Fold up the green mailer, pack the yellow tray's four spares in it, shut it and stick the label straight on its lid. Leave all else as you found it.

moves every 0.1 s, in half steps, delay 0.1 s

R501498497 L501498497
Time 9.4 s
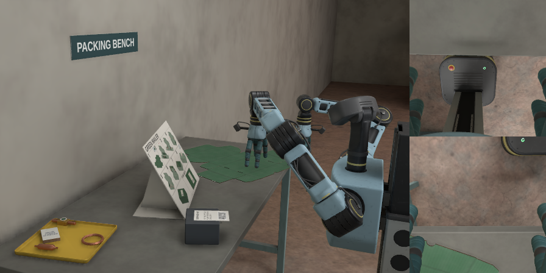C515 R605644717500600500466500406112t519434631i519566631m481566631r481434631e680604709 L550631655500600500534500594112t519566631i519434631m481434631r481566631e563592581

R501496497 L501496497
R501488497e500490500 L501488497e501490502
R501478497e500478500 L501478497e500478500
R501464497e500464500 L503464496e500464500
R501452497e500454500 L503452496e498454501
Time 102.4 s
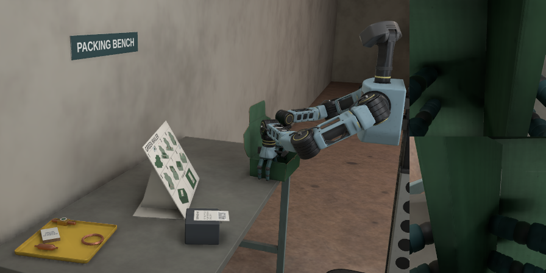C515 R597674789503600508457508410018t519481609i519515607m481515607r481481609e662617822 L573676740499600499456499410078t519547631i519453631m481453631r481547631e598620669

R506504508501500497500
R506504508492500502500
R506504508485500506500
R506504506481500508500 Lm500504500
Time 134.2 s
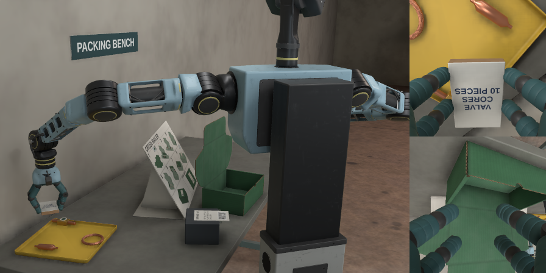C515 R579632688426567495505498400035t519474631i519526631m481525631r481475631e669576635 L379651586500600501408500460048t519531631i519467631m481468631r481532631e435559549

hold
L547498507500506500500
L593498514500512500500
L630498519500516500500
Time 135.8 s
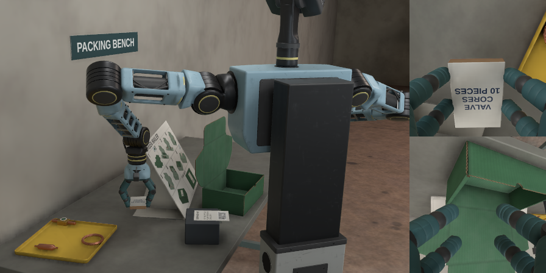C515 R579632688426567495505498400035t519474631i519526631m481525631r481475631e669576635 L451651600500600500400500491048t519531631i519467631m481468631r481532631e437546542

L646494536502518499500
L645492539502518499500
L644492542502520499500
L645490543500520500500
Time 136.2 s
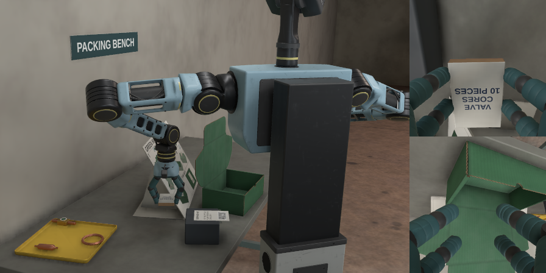C515 R579632688426567495505498400035t519474631i519526631m481525631r481475631e669576635 L474650606500600500400500501048t519531631i519467631m481468631r481532631e435559548

L643488544500520500500
L642488547502518499500e543634606
L641488552502518499500
L636486561502520499500
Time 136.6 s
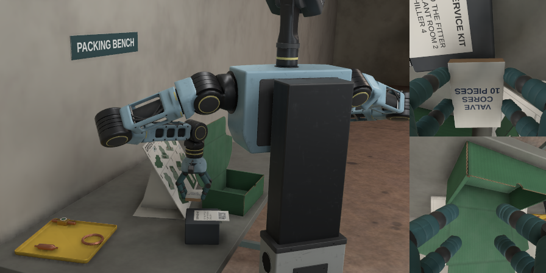C515 R579632688426567495505498400035t519474631i519526631m481525631r481475631e669576635 L496649613500600500401500512048t519531631i519467631m481468631r481532631e438580562

L632486570502522499500
L622486585502522499500
L608486597502524499500
L585484614502524499500
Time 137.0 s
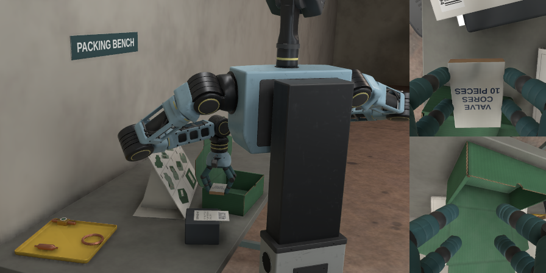C515 R579632688426567495505498400035t519474631i519526631m481525631r481475631e669576635 L516647625500600500403500523048t519531631i519467631m481468631r481532631e450597582

L560482627501524497500
L532492634501522497500
L509506629501520497500
L497536597502514499500
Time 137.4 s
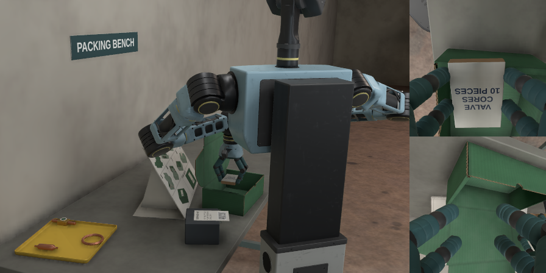C515 R579632688426567495505498400035t519474631i519526631m481525631r481475631e669576635 L526646645500600499406500535048t519531631i519467631m481468631r481532631e463599599

L493564560
L493590526
L496604509
L494608501
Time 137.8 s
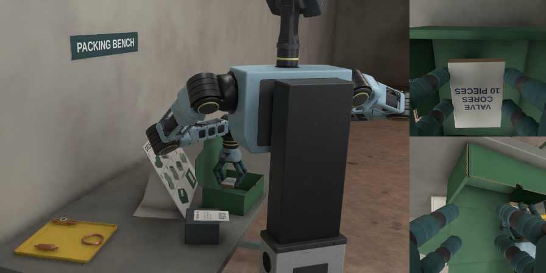C515 R579632688426567495505498400035t519474631i519526631m481525631r481475631e669576635 L526655656500600499408500540048t519531631i519467631m481468631r481532631e468599605

L495604498
L496586497
L495566496
L495540496
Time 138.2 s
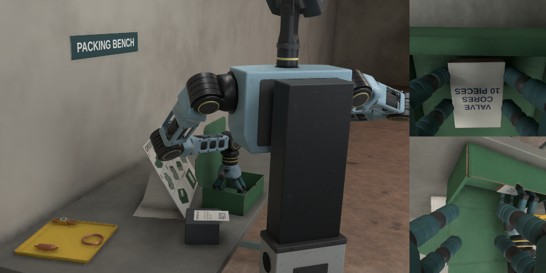C515 R579632688426567495505498400035t519474631i519526631m481525631r481475631e669576635 L526671656500600499408500540048t519531631i519467631m481468631r481532631e472603603

hold
L498508496
hold
hold
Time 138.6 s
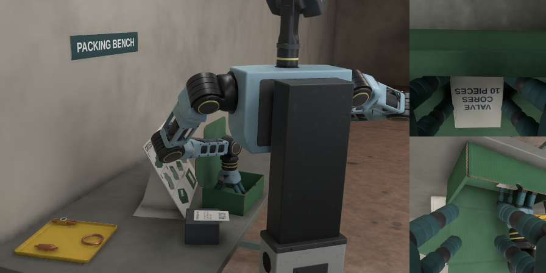C515 R579632688426567495505498400035t519474631i519526631m481525631r481475631e669576635 L525675656501600500408500540048t519531631i519467631m481468631r481532631e472604602

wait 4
L496500497
hold
hold
hold
Lt500496500i500507499m500507499r500493499
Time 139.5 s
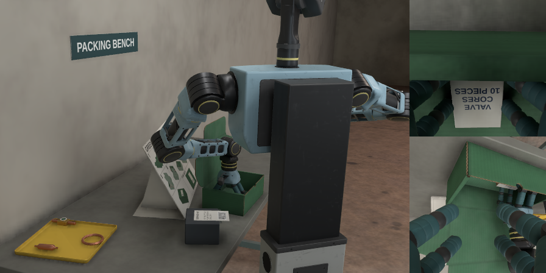C515 R579632688426567495505498400035t519474631i519526631m481525631r481475631e669576635 L525675656501600500408500539048t519531631i519467631m481468631r481532631e472604602

Lt500499500i500502500m500502500r500498500
Lt500501500i500499500m500499500r500501500
Lt500503500i500497500m500497500r500503500
Lt500505500i500495500m500495500r500505500
Lt500517500i500483500m500483500r500517500
Lt500524500i500477500m500476500r500524500
Li500482500
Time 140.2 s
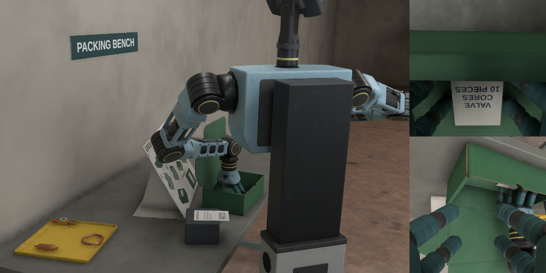C515 R579632688426567495505498400035t519474631i519526631m481525631r481475631e669576635 L525675656501600500408500539063t519539631i519460631m481461632r481539632e472604602

Lm500489499r500511499
hold
hold
hold
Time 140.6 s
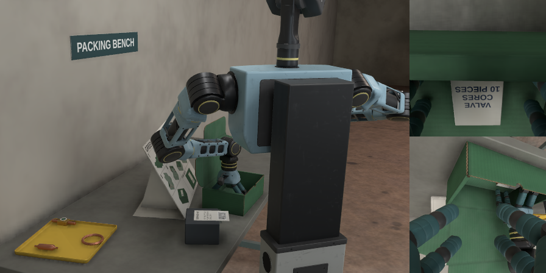C515 R579632688426567495505498400035t519474631i519526631m481525631r481475631e669576635 L525675656501600500408500539100t519558631i519442632m481442631r481558631e472604602

L499490498
L498452496
L498406496
L498370496
L499356494
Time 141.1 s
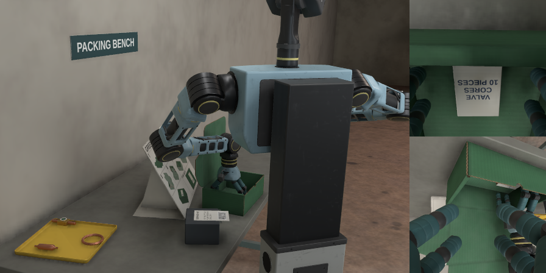C515 R579632688426567495505498400035t519474631i519526631m481525631r481475631e669576635 L525669656501600500408500539100t519558631i519442631m481442631r481558631e470603602

L502364474498492501500
L502386447498482501500
L498430411498468501500
L485472381500454500500
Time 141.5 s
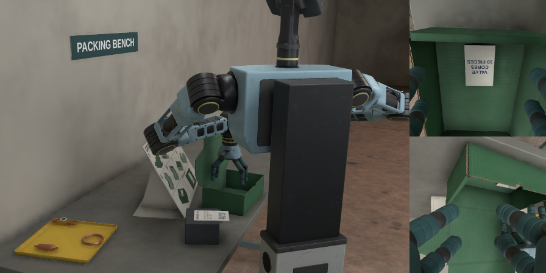C515 R579632688426567495505498400035t519474631i519526631m481525631r481475631e669576635 L525648653501600501407500536100t519558631i519442631m481442631r481558631e466598604

L463500366500444500500
L438514365497438499500
L412516377497438499500
L395518390497438499500
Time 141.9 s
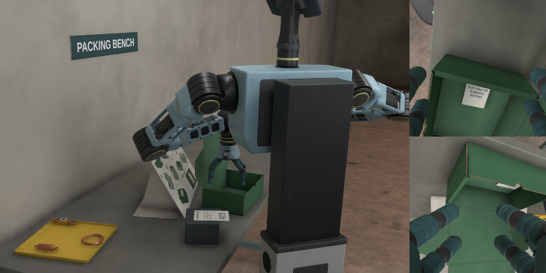C515 R579632688426567495505498400035t519474631i519526631m481525631r481475631e669576635 L521645634500600501401500510100t519558631i519442631m481442631r481558631e458601591

L379516403498440501500
L369514415498442501500
L363512425498446501500
L361510433498448501500
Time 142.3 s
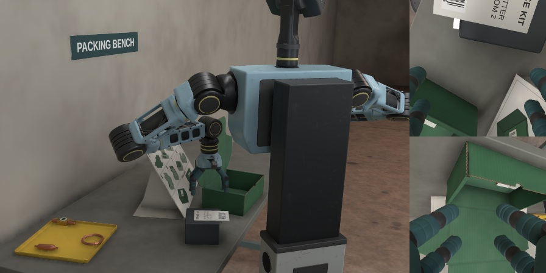C515 R579632688426567495505498400035t519474631i519526631m481525631r481475631e669576635 L503648618501600501403501477100t519558631i519442631m481442631r481558631e444592569

L358508437498448501500
L357506440498448501500
L356504442498450501500
L355502443499450503500
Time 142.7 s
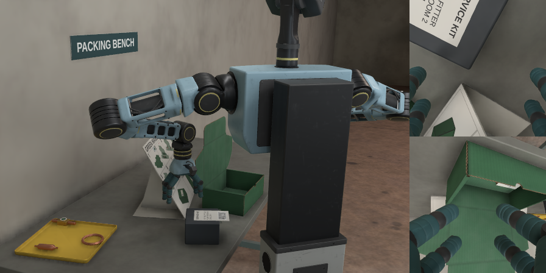C515 R579632688426567495505498400035t519474631i519526631m481525631r481475631e669576635 L481650608501600500413501450100t519558631i519442631m481442631r481558631e435569552

L353498444501448502500
L355496443501448502500e521388462
L354494446500448500500
L354494446500448500500
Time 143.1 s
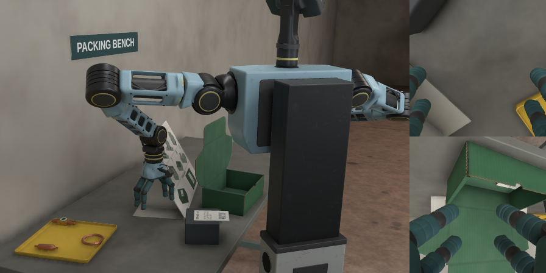C515 R579632688426567495505498400035t519474631i519526631m481525631r481475631e669576635 L459650599501600500431501428100t519558631i519442631m481442631r481558631e436546545

L354494446500448500500
L354492446499450503500
L355492448499450503500
L359500448499450503500
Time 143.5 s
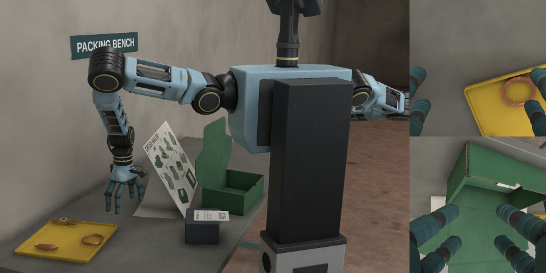C515 R579632688426567495505498400035t519474631i519526631m481525631r481475631e669576635 L436650591502600500454501411100t519558631i519442631m481442631r481558631e439537541

L380536457501458502500
L407568465501466502500
L443566478
hold
